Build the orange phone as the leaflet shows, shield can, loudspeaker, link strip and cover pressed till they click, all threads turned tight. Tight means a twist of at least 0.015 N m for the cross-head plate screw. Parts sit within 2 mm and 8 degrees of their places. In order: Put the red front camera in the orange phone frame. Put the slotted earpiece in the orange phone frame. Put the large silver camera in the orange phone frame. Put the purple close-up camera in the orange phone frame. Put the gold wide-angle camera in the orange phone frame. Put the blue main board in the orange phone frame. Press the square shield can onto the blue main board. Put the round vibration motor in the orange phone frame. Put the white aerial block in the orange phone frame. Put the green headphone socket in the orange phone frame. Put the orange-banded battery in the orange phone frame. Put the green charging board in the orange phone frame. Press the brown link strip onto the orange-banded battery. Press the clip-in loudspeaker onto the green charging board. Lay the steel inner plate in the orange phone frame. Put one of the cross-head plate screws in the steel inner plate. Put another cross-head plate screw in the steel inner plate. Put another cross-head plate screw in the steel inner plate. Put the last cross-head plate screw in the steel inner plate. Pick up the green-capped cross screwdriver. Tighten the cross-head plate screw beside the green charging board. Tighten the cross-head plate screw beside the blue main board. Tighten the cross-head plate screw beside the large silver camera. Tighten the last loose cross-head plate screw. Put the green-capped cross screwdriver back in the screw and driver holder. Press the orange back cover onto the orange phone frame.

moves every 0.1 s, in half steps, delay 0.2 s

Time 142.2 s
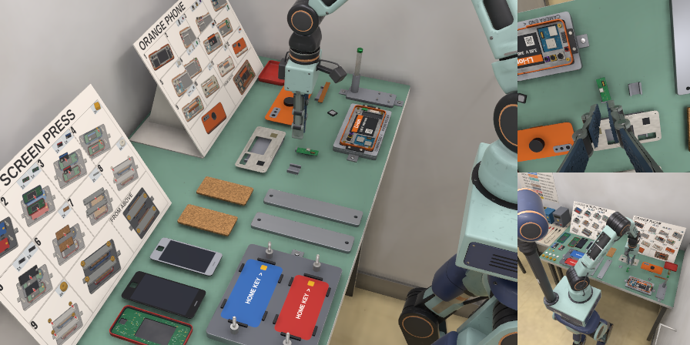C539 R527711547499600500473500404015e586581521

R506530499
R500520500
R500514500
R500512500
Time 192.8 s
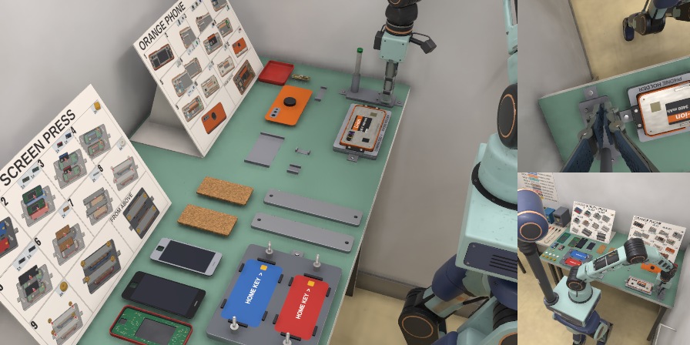C539 R586721598499600500465500406003e619592541

R477452468
R457450440
R441460416
R432476406
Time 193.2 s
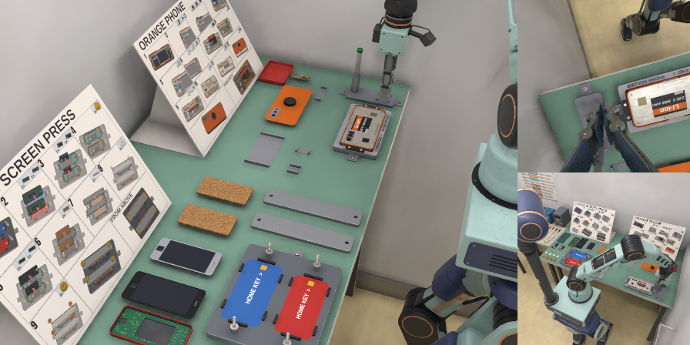C539 R582713594498600501465500406003e618587537

R428490401e469470461
R430498401
R432508404
R432520406
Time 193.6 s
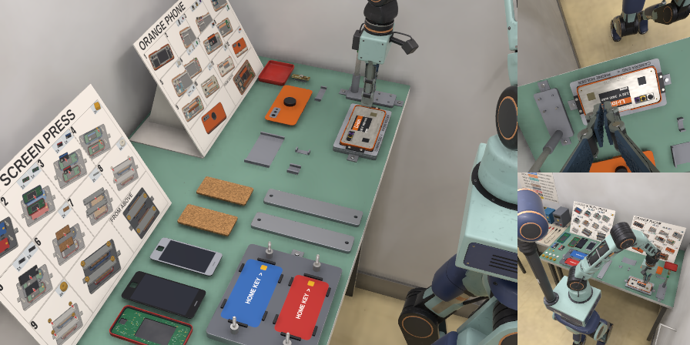C539 R567709573499600501465501406003e611578526

R444530425
R464536451
R482534474
R495526491
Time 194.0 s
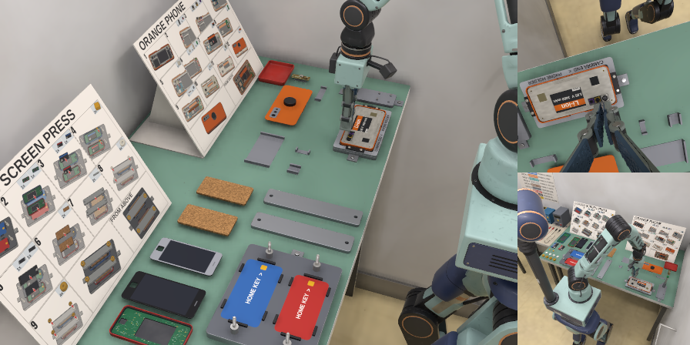C539 R554714554500600500465500406003e601576521

R500514500
R500504500500498500500
hold
R500500500
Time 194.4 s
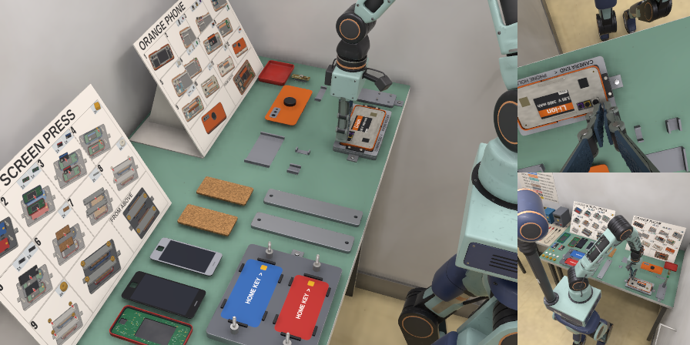C539 R552719552499600500465499406003e597578523

hold
R500500500500500498500
R500500500500500496500
hold
hold
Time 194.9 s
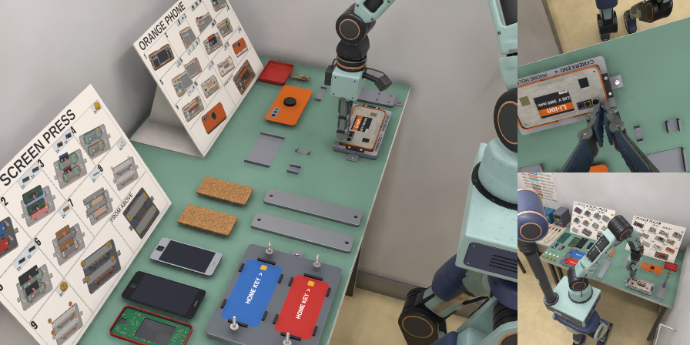C539 R552719552500600500466500406003e597578523

R500500498
hold
hold
hold
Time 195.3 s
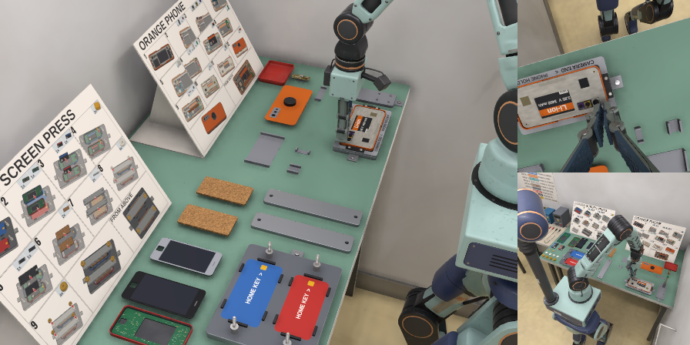C539 R553719552501600500466500406003e596578523

hold
R500502500
hold
R500502500
R500502500
hold
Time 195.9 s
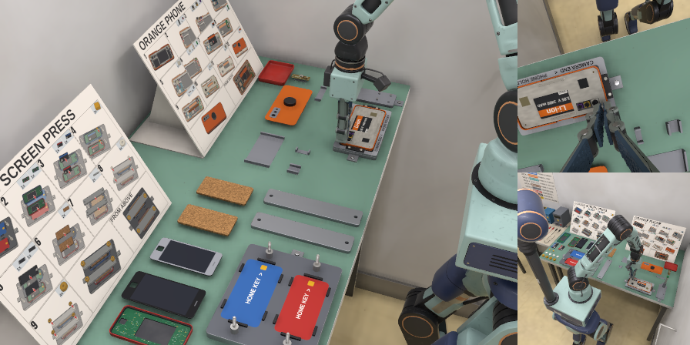C539 R552719552501600500466500406003e596578523

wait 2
R500500500
hold
R500500500500500500510
R500500500500500500503
hold
R500496500
R500488500
hold
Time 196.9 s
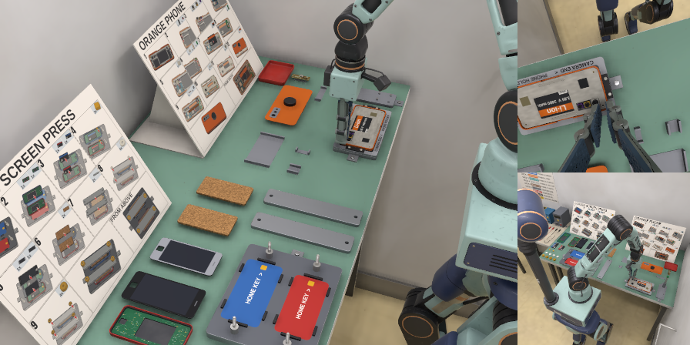C539 R552719552501600500466500406008e596578523

R500498500500500500492
R500506500
R500508500
R500508500
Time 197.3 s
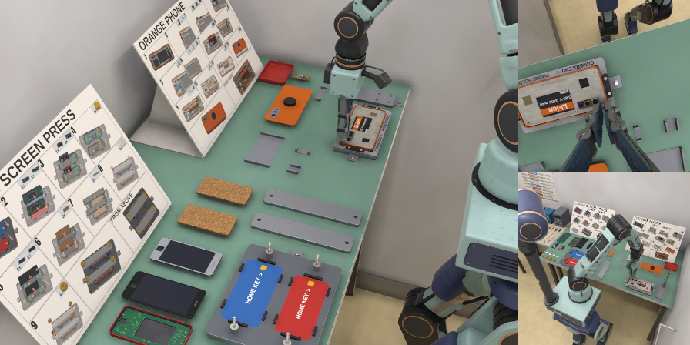C539 R553717552501600500466500406002e597578522

R500508500
hold
hold
R502488504500500500506
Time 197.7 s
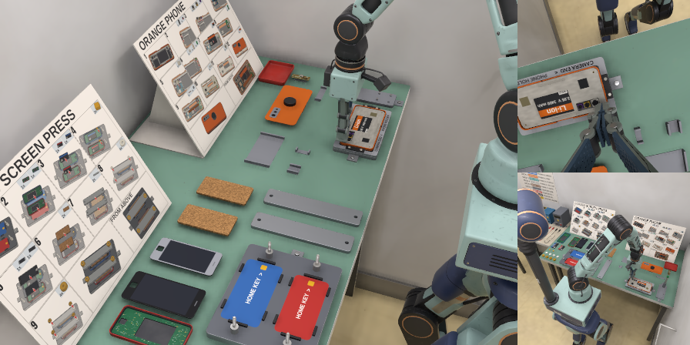C539 R553719552501600500466500406000e596578523

R507472513
R523462540
R538464570500500502500
R548474591
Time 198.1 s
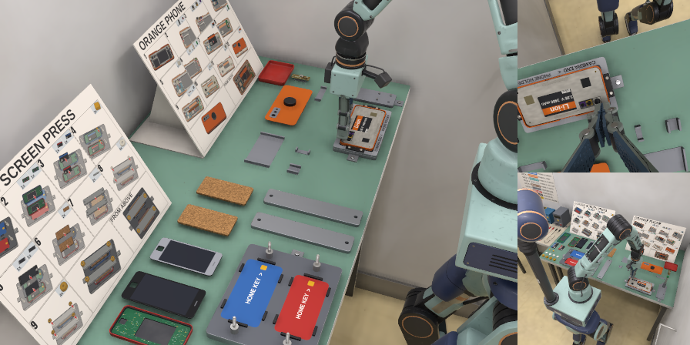C539 R553716553501600500466501406004e598577522

R553486601e545518536
R555496603e542528544
R557506605500502502500
R555516603
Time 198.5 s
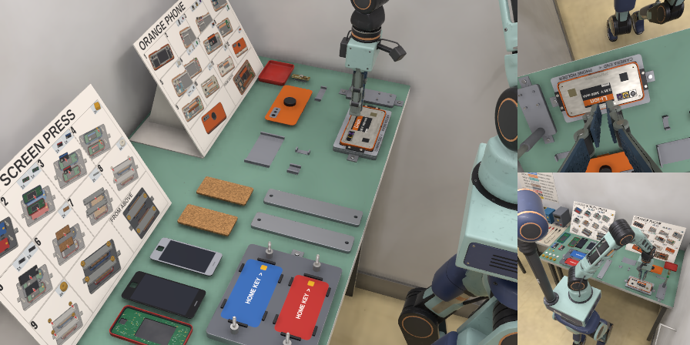C539 R563710571500600500466500406012e607578526

R553528599
R541538576502500500500
R526542548
R510534521
